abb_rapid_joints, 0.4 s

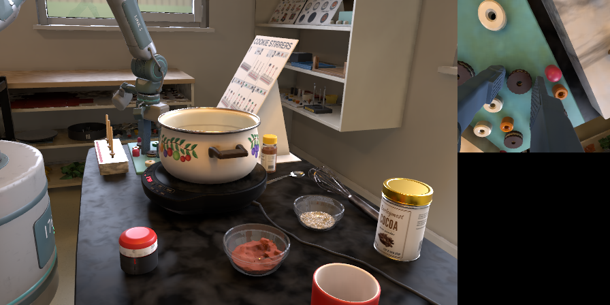R joints -47 48 102 10 30 -6, 395 420 24, -6 6 -100, -70 71 9, 43. Torso joints 146. Base. Camera 284 -710 397, 29 90 -32, 95 -30 2
MoveAbsJ [-46.7,47.7,101.7,9.9,30.5,-6.2], vmax, fine, tool0;
g_MoveTo 43.0;
Set_torso [145.6];
Set_base [0.0,0.0,0.0];

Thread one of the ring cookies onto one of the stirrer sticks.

MoveAbsJ [-46.4,47.6,102.0,10.5,30.1,-7.1], vmax, fine, tool0;
g_MoveTo 30.2;
Set_base [0.0,0.1,0.0];
